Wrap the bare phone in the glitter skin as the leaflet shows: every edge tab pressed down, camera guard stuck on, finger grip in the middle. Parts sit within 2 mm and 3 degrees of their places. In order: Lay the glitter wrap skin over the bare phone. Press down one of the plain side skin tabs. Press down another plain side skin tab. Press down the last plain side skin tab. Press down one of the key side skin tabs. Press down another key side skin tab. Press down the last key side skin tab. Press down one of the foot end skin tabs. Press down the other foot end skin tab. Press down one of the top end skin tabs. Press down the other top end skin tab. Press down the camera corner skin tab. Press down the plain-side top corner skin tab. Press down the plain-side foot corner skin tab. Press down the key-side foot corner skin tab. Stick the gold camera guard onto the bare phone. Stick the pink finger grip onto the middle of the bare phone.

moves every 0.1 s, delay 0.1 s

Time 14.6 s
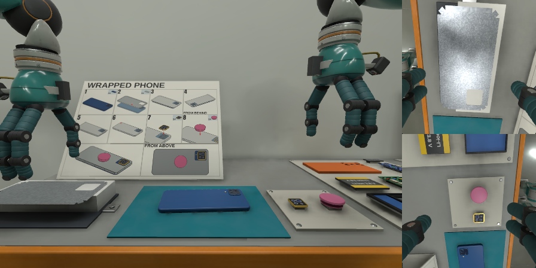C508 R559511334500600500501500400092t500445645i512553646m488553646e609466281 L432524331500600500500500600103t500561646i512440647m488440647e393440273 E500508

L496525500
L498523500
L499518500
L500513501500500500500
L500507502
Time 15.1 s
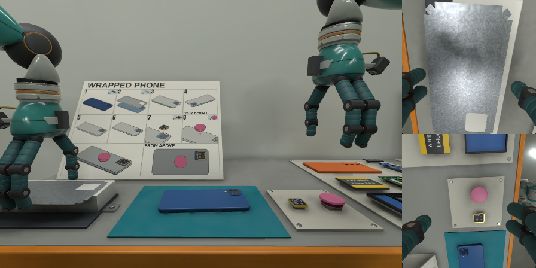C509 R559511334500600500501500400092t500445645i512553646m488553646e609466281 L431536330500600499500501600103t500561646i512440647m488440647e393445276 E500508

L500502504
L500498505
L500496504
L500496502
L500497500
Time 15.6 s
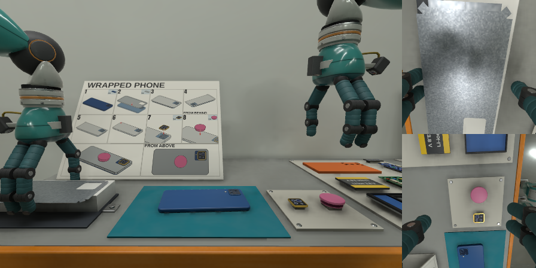C509 R559511334500600500501500400092t500445645i512553646m488553646e609466281 L431537332500600499500501600104t500561646i512440647m488440647e394446277 E500508

L500498500
hold
hold
Lt500495500i500504500m500504500
Li500505500m500505500
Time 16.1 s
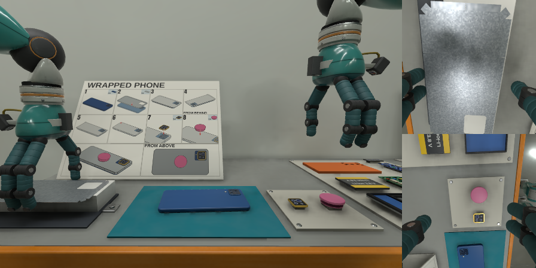C509 R559511334500600500501500400092t500445645i512553646m488553646e609466281 L431536332500600499500501600103t500560646i512440647m488440647e394446277 E500508

Li500505500m500505500
Lt500498500i500505500m500505500
Li500505500m500505500
Lt500498500i500504500m500504500
Lt500497500
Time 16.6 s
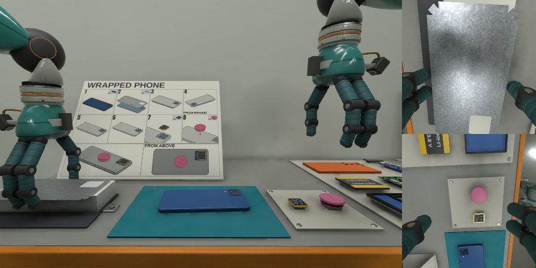C509 R559511334500600500501500400092t500445645i512553646m488553646e609466281 L431536332500600499500501600092t500556646i512447646m488447646e394446277 E500508

Lt500497500
Lt500501500i500502500m500502500
Lt500501500
Lt500499500
Li500502500m500502500
Li500502500m500502500
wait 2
L503492500
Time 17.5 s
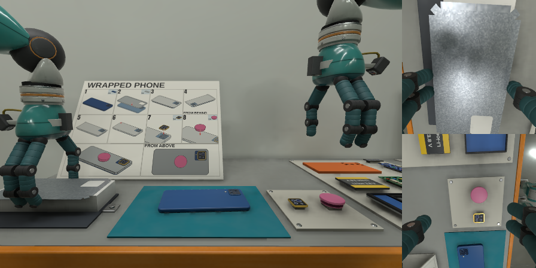C509 R559511334500600500501500400092t500445645i512553646m488553646e609466281 L431536332500600499500501600088t500555645i512450646m488450646e394446277 E500508

L509486500
L523489500e513491506
L537496500500499500500
L548499501
L552500501500499500500
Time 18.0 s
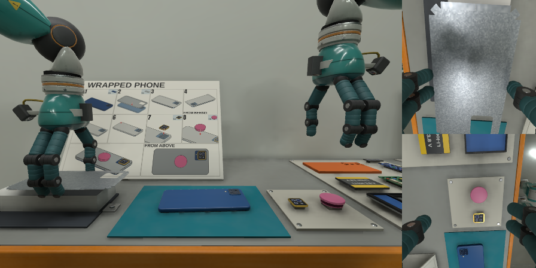C508 R559511334500600500501500400092t500445645i512553646m488553646e609466281 L443532333500600499499501600088t500555645i512450646m488450646e399443279 E500508

L553501501
L553501501500499500500
L553501500500498500500e540499515
L553502500
L552504501
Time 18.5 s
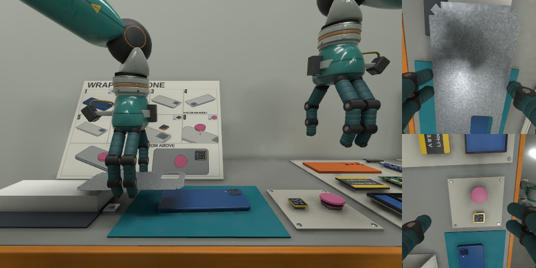C509 R559511334500600500501500400092t500445645i512553646m488553646e609466281 L472532333499600499497501600088t500555645i512450646m488450646e419443289 E500508

L551508501
L547510501
L541511501
L530509501
L520507500
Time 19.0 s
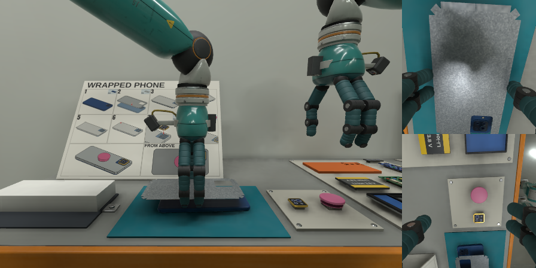C509 R559511334500600500501500400092t500445645i512553646m488553646e609466281 L497537334499600499497501600088t500555645i512450646m488450646e440448295 E500508

L509503500
hold
L500500501
hold
hold
L499503501500499500500
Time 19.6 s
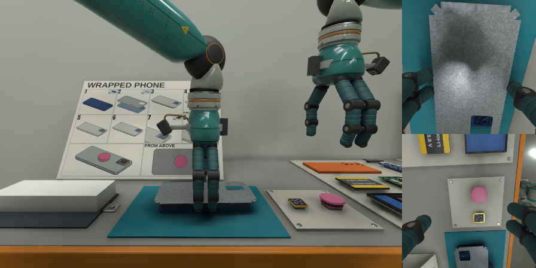C509 R559511334500600500501500400092t500445645i512553646m488553646e609466281 L501538334500600499496501600088t500555645i512450646m488450646e445451295 E500508

L498507502
L498508502501499499500
L499505501
L500503500500500500500
hold
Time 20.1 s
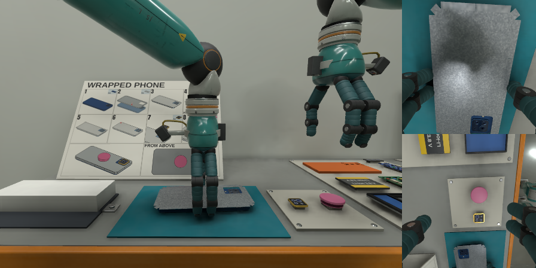C509 R559511334500600500501500400092t500445645i512553646m488553646e609466281 L500541335501600500495500600088t500555645i512450646m488450646e444452296 E500508

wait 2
L500500500t500499500i500501500m500501500
Lt500499500i500500501m500500501
Lt500502500i500498500m500498500
Lt500503500i500497500m500497500
Lt500505500i500496500m500496500
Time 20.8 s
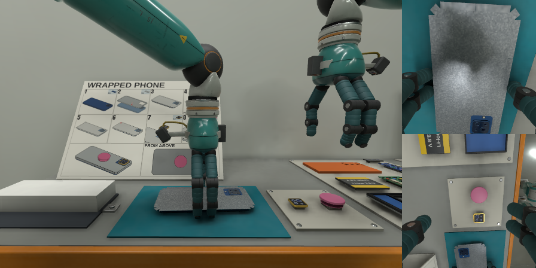C509 R559511334500600500501500400092t500445645i512553646m488553646e609466281 L500541335500600500495500600089t500555645i512449647m488449647e445452296 E500508

Lt500502500i500496500m500496500
Lt500499500
hold
Lt500499500
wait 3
L500494500
L499488498
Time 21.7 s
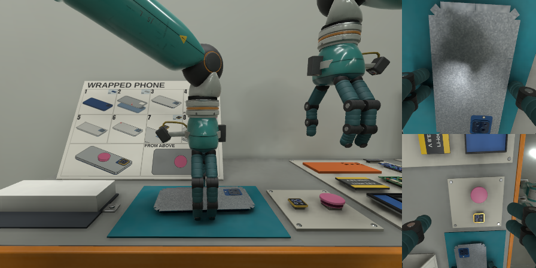C509 R559511334500600500501500400092t500445645i512553646m488553646e609466281 L500541335500600500495500600095t500557645i512445647m488445647e445452296 E500508

L497489485499500500500
L494494474498500500500
L495500479
L498505490
L500506497
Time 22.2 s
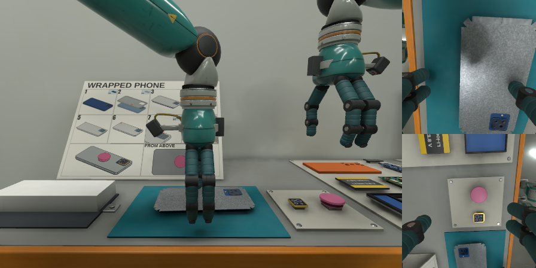C508 R559511334500600500501500400092t500445645i512553646m488553646e609466281 L499538327500600498495502600095t500557645i512445647m488445647e441447294 E500508

hold
L500497499e503496499
L499494499
L493494509501500501500
L486497519502500501500
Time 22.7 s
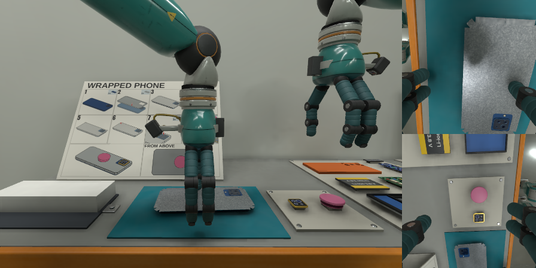C508 R559511334500600500501500400092t500445645i512553646m488553646e609466281 L498537326500600498495502600095t500557645i512445647m488445647e441446294 E500508

L483500524503500500500
L483503523503499500500
L490507514502500500500
L497509505501500500500
L500506503
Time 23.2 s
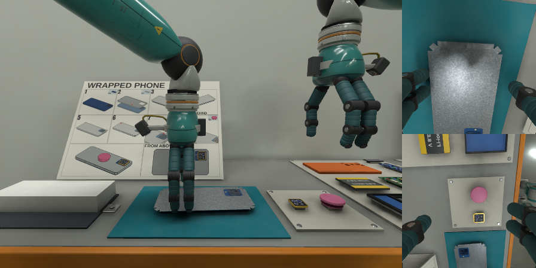C509 R559511334500600500501500400092t500445645i512553646m488553646e609466281 L491539336500600502495498600095t500557645i512445647m488445647e437448295 E500508

L500503504
L500503503
L500504501
L500504501
L500502500i500502500m500502500
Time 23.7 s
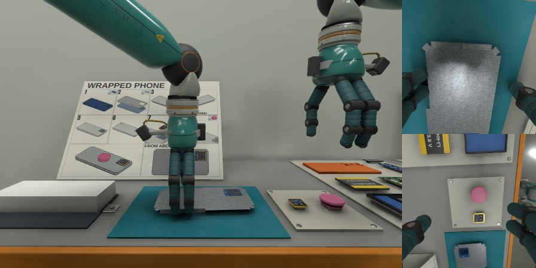C508 R559511334500600500501500400092t500445645i512553646m488553646e609466281 L491541337500600502495498600097t500557645i512443646m488443646e438450295 E500508

L500494498
L503486496
L519488497
L536495500
L544500502
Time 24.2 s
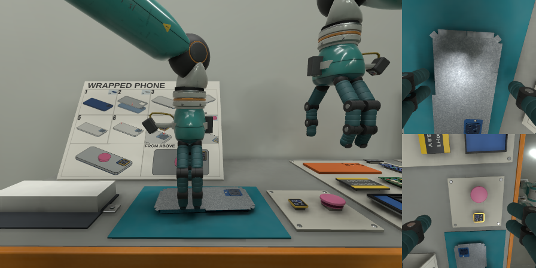C508 R559511334500600500501500400092t500445645i512553646m488553646e609466281 L497537336500600503495497600095t500557645i512445646m488445646e440448295 E500508

L542502502i500499500
L525506501
L508509501
L500507503
L499504504
